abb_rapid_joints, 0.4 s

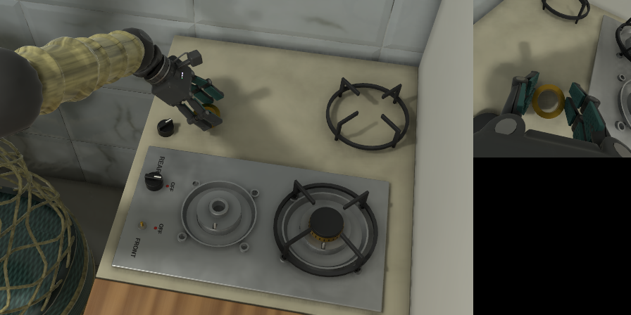R joints 126 1 56 116 66 55 115, 656 204 46, 62 13 -78, 20 -98 -1, 58. Torso joints 525. Camera 923 -630 1156, -14 54 -83, 97 24 0
MoveAbsJ [125.6,0.9,55.7,115.9,65.9,54.6,114.7], vmax, fine, tool0;
g_MoveTo 58.2;
Set_torso [524.5];

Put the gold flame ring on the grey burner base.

MoveAbsJ [130.2,10.5,54.1,119.0,67.2,47.1,101.6], vmax, fine, tool0;
g_MoveTo 48.0;
